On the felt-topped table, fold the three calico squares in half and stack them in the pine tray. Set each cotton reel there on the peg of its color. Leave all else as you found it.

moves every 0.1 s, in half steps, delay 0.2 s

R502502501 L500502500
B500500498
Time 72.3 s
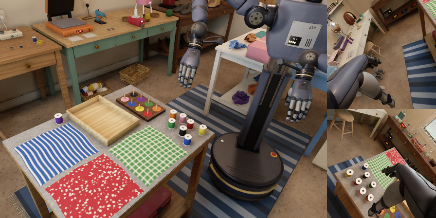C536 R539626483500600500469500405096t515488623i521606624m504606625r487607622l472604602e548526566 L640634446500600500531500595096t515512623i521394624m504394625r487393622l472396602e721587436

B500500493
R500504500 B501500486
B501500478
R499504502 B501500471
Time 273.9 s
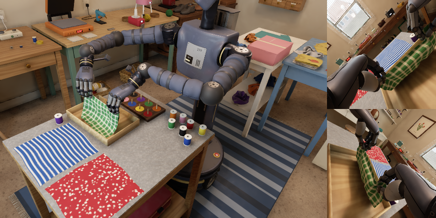C536 R420655483502595469517470406000t516545622i521558625m504554624r487552622l473554609e435626595 L454654456480595477576530558000t516454621i521442625m504444624r487447622l472445609e554618442

R489466480502508501500 L488466482
R487464478502510501500 L487464480
R487464478500510500500 L487464478
R485464477500510500500e498470479 L485464477e495468503
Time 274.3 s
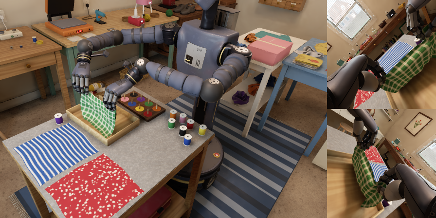C536 R417648479500595470512470405000t516545622i521558625m504554624r487552622l473554609e434624592 L452647453480595476576530558000t516454621i521442625m504444624r487447622l472445609e554615443

R488462476500510500500 L486460475
R488458474500510500500 L488458476
R488460474500510500500 L488458474
R487460472499512502500 L487460472
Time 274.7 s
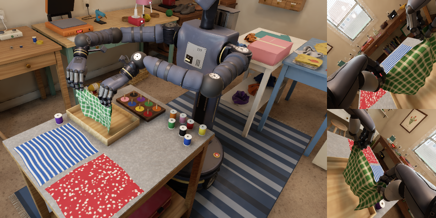C536 R414640474498595470505470405000t516545622i521558625m504554624r487552622l473554609e434619586 L449639448480595477576530558000t516454621i521442625m504444624r487447622l472445609e553610443

R485464471499512502500 L485464471
R485470471500512500500 L485472471
R486482469500512500500 L484482469
R482490466498512501500 L482490466
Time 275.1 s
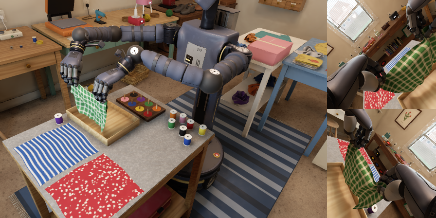C536 R411631468496595470497470405000t516545622i521558625m504554624r487552622l473554609e434614580 L445630442480595477576530558000t516454621i521442625m504444624r487447622l472445609e551606444

R479498461498512501500 L481498462498500501500
R478504459498512501500 L478502459
R476506458497512503500 L474506458495500503500e484494512
R476508458495512503500 L474506458e482492514
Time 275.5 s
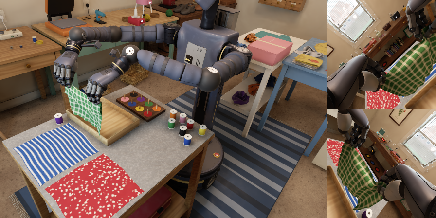C536 R407629460493595470489469405000t516545622i521558625m504554624r487552622l473554609e435612572 L441628434480595476576531558000t516454621i521442625m504444624r487447622l472445609e549605446

R478508465496510501500 L479508463497500503500
R483512472498508501500 L483512472
R485520477499508502500 L487520478
R488526482500506500500 L490526483
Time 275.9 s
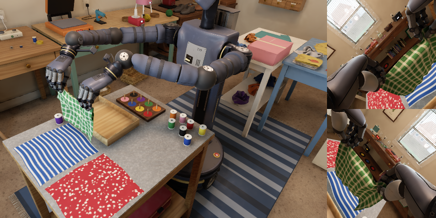C536 R402630452490594468482467407000t516545622i521558625m504554624r487552622l473554609e438611563 L436629426478594474575533557000t516454621i521442625m504444624r487447622l472445609e546605448

R491532487500504500500 L491534487
R494534490500504500500 L494536490
R495532495 L495532495
R499528498500502500500 L497528495
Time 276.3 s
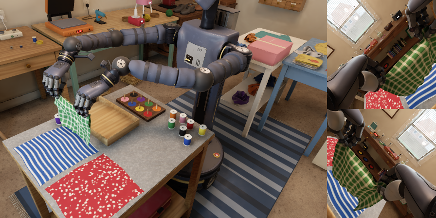C536 R399636449488594469478467408000t516545622i521558625m504554624r487552622l473554609e439613558 L434635422478594474575533557000t516454621i521442625m504444624r487447622l472445609e543608450

R499524498e501498502 L499524498
R501518498 L500518500
R500510500 L500510500
R500504500500502500500
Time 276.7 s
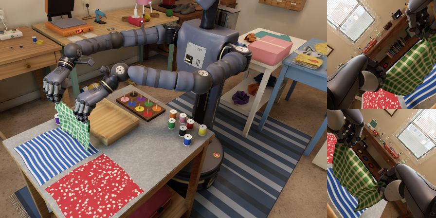C536 R399641448488594469477467408000t516545622i521558625m504554624r487552622l473554609e440615557 L433640421478594474575534557000t516454621i521442625m504444624r487447622l472445609e543611450

R500502500
hold
hold
hold
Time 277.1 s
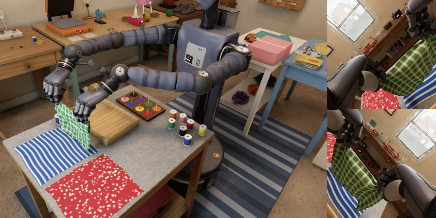C536 R399642448488594469476467409000t516545622i521558625m504554624r487552622l473554609e440615558 L433641421478594474575534557000t516454621i521442625m504444624r487447622l472445609e543612450

hold
hold
hold
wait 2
R501504502 L503506503
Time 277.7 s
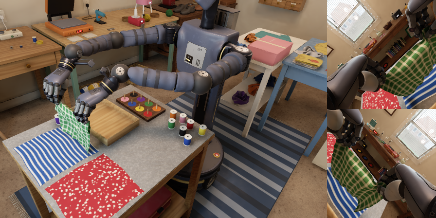C536 R399642448488594469476467409000t516545622i521558625m504554624r487552622l473554609e440615558 L433641421478594474575534557000t516454621i521442625m504444624r487447622l472445609e543612450

R505508505 L505510505
R508514510 L508514508
R509518513498498499500 L509516511
R512518516 L512518516501500498500
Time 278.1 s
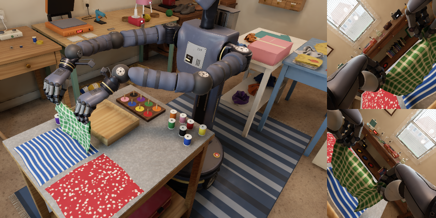C536 R399642448488594469476467409000t516545622i521558625m504554624r487552622l473554609e439616558 L433642422478594474575534557000t516454621i521442625m504444624r487447622l472445609e543612450

R516518519500500500500 L515520521
R518518526 L518520524e518496486
R521518529500502500500 L522518527e521496485
R523518531 L523514531
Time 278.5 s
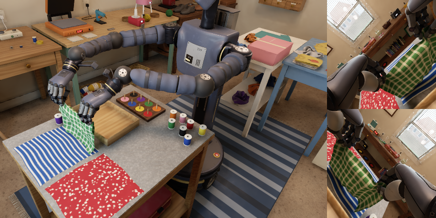C536 R402646451488594469477467409000t516545622i521558625m504554624r487552622l473554609e438618564 L436645425478594474575533557000t516454621i521442625m504444624r487447622l472445609e546614448

R525516532500502500500 L523514531
R523516531 L523518531
R521514530500502500500 L523516531
R520516532 L520514532
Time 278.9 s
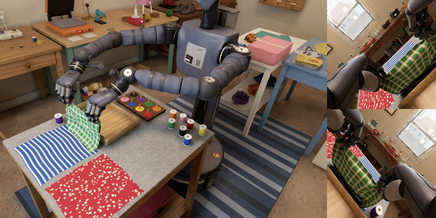C536 R407650459487594469475466409000t516545622i521558625m504554624r487552622l473554609e435620575 L441649432478594474575533557000t516454621i521442625m504444624r487447622l472445609e551616444

R520516534500504500500 L520514534
R520514534e494492536 L520516534
R520514534e496494538 L520516532
R520512534500502500500 L520514532
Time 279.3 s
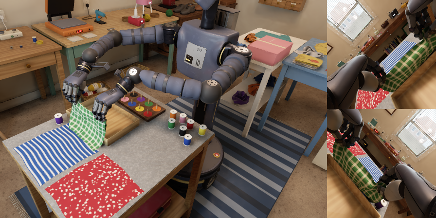C536 R411652466486594469473466410000t516545622i521558625m504554624r487552622l473554609e434621583 L446652439478594474575533557000t516454621i521442625m504444624r487447622l472445609e553618443

R520514534502504499500 L518510534
R518512534 L518510534e505498497
R518510534500502500500 L518512534e502496499
R516508531500504500500 L516510531e502498499
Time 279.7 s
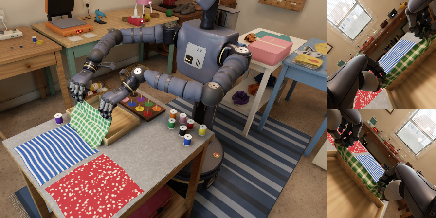C536 R415655472486594469472467410000t516545622i521558625m504554624r487552622l473554609e434622589 L449654445478594474575533557000t516454621i521442625m504444624r487447622l472445609e555620442

R515508529 L515508529e500500500
R512508524500502500500 L512508526e500500500
R509506521 L511506522e500498500
R508506517 L508504517e498492499
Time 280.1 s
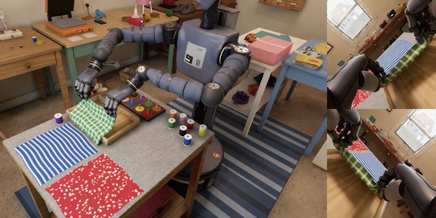C536 R419656480485594470470467411000t516545622i521558625m504554624r487552622l473554609e434622597 L453655453478594474575533557000t516454621i521442625m504444624r487447622l472445609e555620442

R505504512 L505504512
R503504505
hold
R502502501
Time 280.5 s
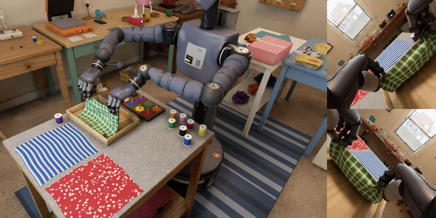C536 R420657483485594470469466411000t516545622i521558625m504554624r487552622l473554609e434623600 L455656456478594474575533557000t516454621i521442625m504444624r487447622l472445609e555620442

R502502501500502500500 L502502501
hold
R500502500500500500500
hold
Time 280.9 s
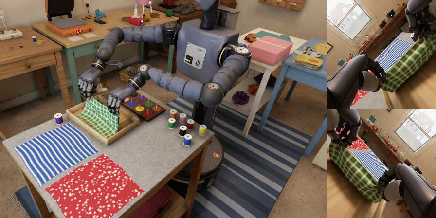C536 R421657483485594470468466411000t516545622i521558625m504554624r487552622l473554609e435623600 L455656456479594474575533557000t516454621i521442625m504444624r487447622l472445609e555620442

hold
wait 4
R503504505 L503504505
R508506510 L506506510
R510508515500502500500 L508508515
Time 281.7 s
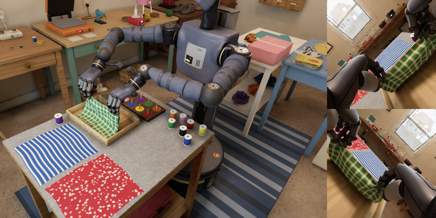C536 R420657483485594470469466411000t516545622i521558625m504554624r487552622l473554609e434623600 L455656456479594474575533557000t516454621i521442625m504444624r487447622l472445609e555620442

R512508518500504500500 L512508518
R511512520500506500500 L511512520499500502500
R511514520500508500500 L511514520
R510516515500508500500 L508516515
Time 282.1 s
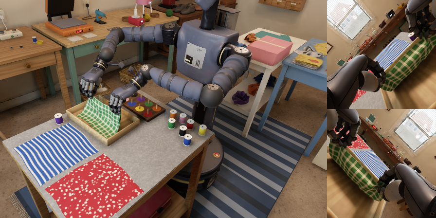C536 R422658486484594470468466412000t516545622i521558625m504554624r487552622l473554609e435623602 L456657459479594474575533557000t516454621i521442625m504444624r487447622l472445609e555621442

R508516510500510500500 L506516510
R501520502502514501500 L501520502
R497520495500516500500 L497522497
R494516490500514500500 L492516490
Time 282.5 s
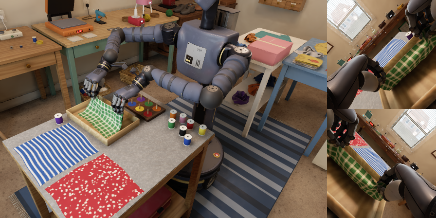C536 R424661489482594471461466414000t516545622i521558625m504554624r487552622l473554609e436626604 L458660462478594474575534557000t516454621i521442625m504444624r487447622l472445609e555624443

R489510487499508502500 L489508487
R486504482497504503500 L486504484497500503500
R483502479495502505500 L483502479495500505500
R482500476493500504500e498496485 L482500476493500504500e496488501
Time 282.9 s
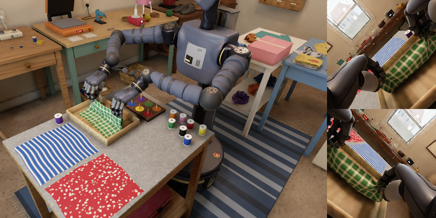C536 R422664487479594473454466418000t516545622i521558625m504554624r487552622l473554609e436628600 L456663460478594474575534557000t516454621i521442625m504444624r487447622l472445609e555625443

R480500476493500504500 L480500474492500506500e493488502
R479500478495500505500 L482500476495500505500
R483502479497500503500 L481502478497500503500
R485502479497500503500 L483502479497500503500
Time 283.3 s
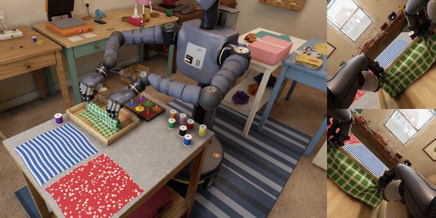C536 R419663482476592469455461420000t516545622i521558625m504554624r487552622l473554609e435628598 L453663456474592469574539555000t516454621i521442625m504444624r487447622l472445609e554624443

R484502481497500503500 L484502481497500503500
R488502484498500501500 L488502482
R489502487498500501500 L491502487498500501500
R492502490 L492502490
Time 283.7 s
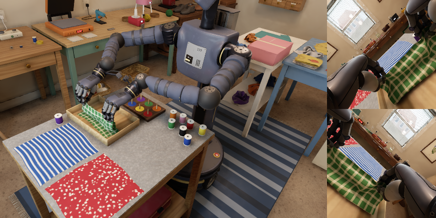C536 R415663478474591467456458421000t516545622i521558625m504554624r487552622l473554609e435630594 L449663451473590467573542554000t516454621i521442625m504444624r487447622l472445609e553625444

R496502493 L494502492
hold
hold
R500502500
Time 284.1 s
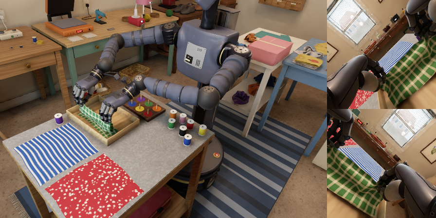C536 R413663475474590466456457421000t516545622i521558625m504554624r487552622l473554609e435630592 L447663448472590467573543554000t516454621i521442625m504444624r487447622l472445609e553625445

hold
hold
hold
R500500500498500501500 L500500500498500501500
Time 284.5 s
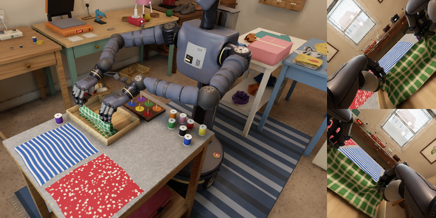C536 R413663475474590466456457421000t516545622i521558625m504554624r487552622l473554609e435630592 L447663449472590467573543554000t516454621i521442625m504444624r487447622l472445609e553625445

R498500499495500503500 L501500498495500503500
R497498497493500504500 L499498498495500505500
R497498497492500508500 L497498497492500508500
R497498497489500509500 L497498497489498509500
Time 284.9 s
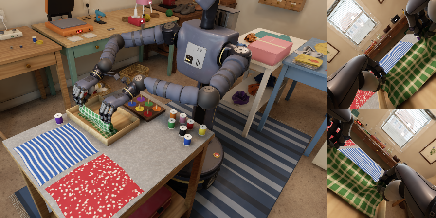C536 R413663475473589464456455422000t516545622i521558625m504554624r487552622l473554609e436631592 L447662448471589465572544553000t516454621i521442625m504444624r487447622l472445609e553625445

R497500497487500509500 L499500498487498509500e500498500
R497500497487500509500 L499502498487500509500
R498504499487500511500 L499502498487500511500
R500506500487500511500 L500506500487500511500
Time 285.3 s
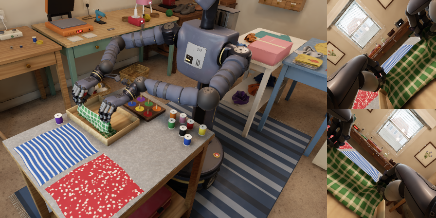C536 R412662474468585457459447426000t516545622i521558625m504554624r487552622l473554609e437634594 L446661448466584459569552550000t516454621i521442625m504444624r487447622l472445609e553626445

R500506500485500510500 L502506501485500510500
R500506500485500510500 L502506501485500510500
R502508501487500511500 L499508502487500509500
R500508500490502508500 L499506502490500508500
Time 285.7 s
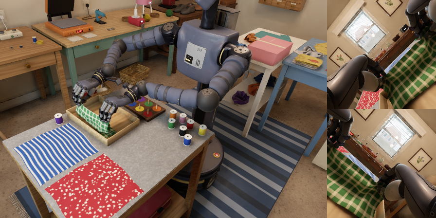C536 R411662474461576448465435432000t516545622i521558625m504554624r487552622l473554609e439642596 L445662447459576449564564543000t516454621i521442625m504445624r487447622l472445609e553630445

R500506500492500506500 L500506500492500506500e498494499
R502504501
L500502500
R500502500
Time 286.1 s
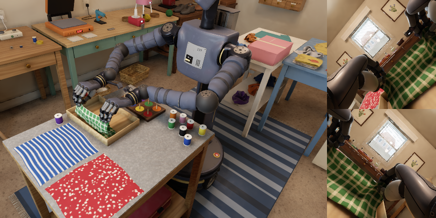C536 R411663473457570443468429437000t516545622i521558625m504554624r487552622l473554609e441646597 L445662447455570444561569539000t516454621i521442625m504445624r487447622l472445609e553631446

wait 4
R500500500
Re494486498
R500502500
hold
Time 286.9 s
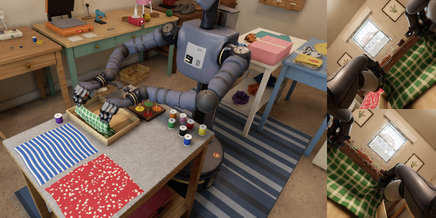C536 R411663473457570443469429437000t516545622i521558625m504554624r487552622l473554609e441646597 L445662447455570444560570538000t516454621i521442625m504444624r487447622l472445609e552630446

hold
hold
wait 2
R502506501 L502504501
R503508503 L503508503
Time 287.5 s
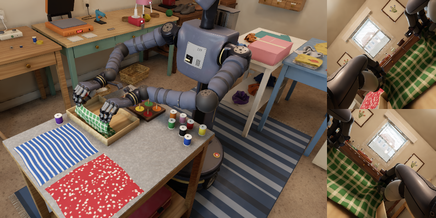C536 R411663473457570443469429437000t516545622i521558625m504554624r487552622l473554609e441646597 L445662447455570444560570538000t516454621i521442625m504445624r487447622l472445609e552630446

R505512505 L505512503
R506514508500502500500 L507514506
R508516508 L508516508
R509516511501500498500 L509518511
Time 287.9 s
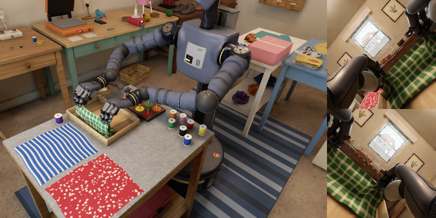C536 R412665474457570443468429437000t516545622i521558625m504554624r487552622l473554609e442646598 L446664448455570444560570538000t516454621i521442625m504445624r487447622l472445609e553631446

R511516513503500497500 L511516513502500499500
R512514516505500497500 L513514514505500497500
R512512516507500496500 L512512516507500496500
R512512516508500494500 L514512518508500494500
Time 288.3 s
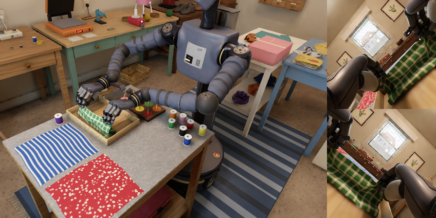C536 R414668477457571444467430436000t516545622i521558625m504554624r487552622l473554609e442648600 L448667450455571445561569539000t516454621i521442625m504444624r487447622l472445609e553633446

R512512516508500494500 L514512516508500492500
R512512516510500492500 L513512514510500492500
R512510516513500491500 L511512513513500491500
R513510514513500489500 L511512513513500489500
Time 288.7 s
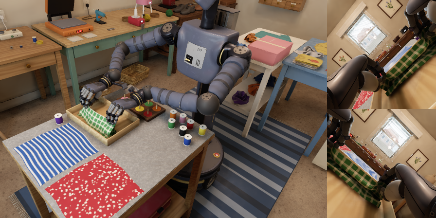C536 R417670481461577450464437432000t516545622i521558625m504554624r487552622l473554609e441645603 L451670454459577450565563544000t516454621i521442625m504444624r487447622l472445609e555634446

R509510513513500489500 L509512513513500489500e499486496
R508510510513500489500 L508510510513500489500
R506508508513500491500 L506506508513500491500
R505506505510500494500 L505506505508500494500
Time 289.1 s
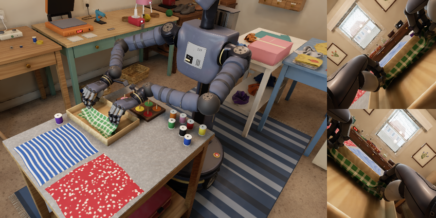C536 R420672484467584457459447426000t516545622i521558625m504554624r487552622l473554609e440640603 L454672457466584458569553549000t516454621i521442625m504444624r487447622l472445609e555633445

R503502503505500497500 L503504503505500497500
hold
R500502500
hold
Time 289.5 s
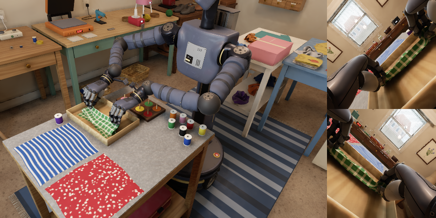C536 R421673485470587461457451424000t516545622i521558625m504554624r487552622l473554609e439639603 L455673458468587462571548552000t516454621i521442625m504444624r487447622l472445609e555633445

R500502500
R501500502 L501500502
R505498505501500498500 L505498505501500498500
R506494508503500497500 L506494508503500497500
R509490511505498497500 L509492511505500495500
R512490516507498496500 L513490514505500495500
R514492518508500494500e494474509 L514490516506500493500
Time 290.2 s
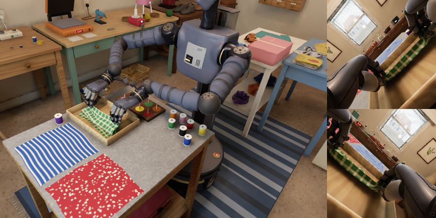C536 R421672486471588462457453423000t516545622i521558625m504554624r487552622l473554609e439638603 L455672459469588463571547552000t516454621i521442625m504444624r487447622l472445609e555632445

R514492518508500494500e494472509 L514490516508500494500
R514494518508500494500 L514492518508500494500
R516496519508500494500 L514496518508500494500
R514496518508500494500 L516498519508500494500
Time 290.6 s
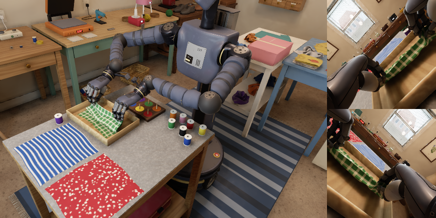C536 R424670489475591466456458421000t516545622i521558625m504554624r487552622l473554609e438633605 L458669463473591467573541554000t516454621i521442625m504444624r487447622l472445609e555631444

R514496518508500494500 L516498519508500494500
R516498519508500492500 L516498519508500492500e499484496
R515500521510500492500 L516500519508500492500
R513500520510500494500 L514500518508500494500
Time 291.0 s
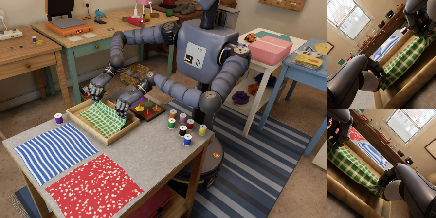C536 R427668493479594472454465418000t516545622i521558625m504554624r487552622l473554609e438631607 L462668467477593473575535556000t516454621i521442625m504444624r487447622l472445609e556631444

R514500518508500494500 L512500518510500494500
R513500514506500493500 L512500516508500494500
R508500510505500495500 L509500511505500495500
R504500507 L506502508
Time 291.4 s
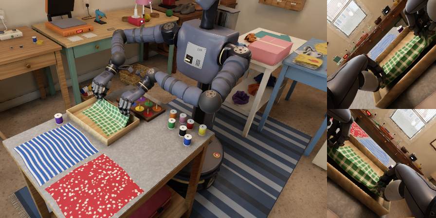C536 R431668498484596478452473416000t516545622i521558625m504554624r487552622l473554609e437629609 L465668471482596479577527558000t516454621i521442625m504444624r487447622l472445609e555629444

R503502505502500499500 L503502505502500499500
hold
hold
hold
